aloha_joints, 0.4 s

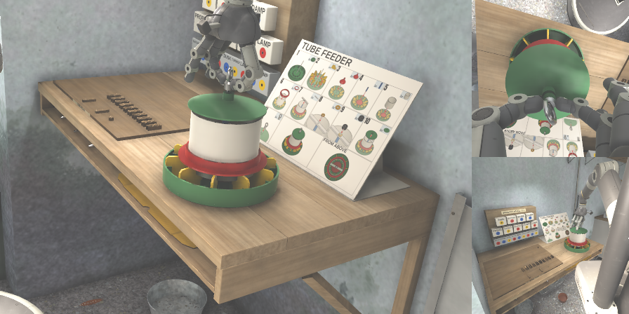R joints -8 38 -14 76 -10 80 -167, 699 0 1070, -2 5 -100, -71 70 5, 16, tips 0 -22 157, 30 94 176, 0 17 160, -30 94 176. Torso joints 801. Camera 703 -1223 1433, 2 92 -40, 100 2 10
[-0.133, 0.670, -0.246, 1.328, -0.178, 1.403, -2.907, 0.11, 0.000, -0.022, 0.157, 0.030, 0.094, 0.176, 0.000, 0.017, 0.160, -0.030, 0.094, 0.176, 0.801]

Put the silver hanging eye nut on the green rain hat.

[-0.133, 0.675, -0.243, 1.334, -0.173, 1.389, -2.901, 0.01, 0.000, -0.015, 0.154, 0.030, 0.094, 0.176, 0.000, 0.006, 0.155, -0.030, 0.094, 0.176, 0.801]
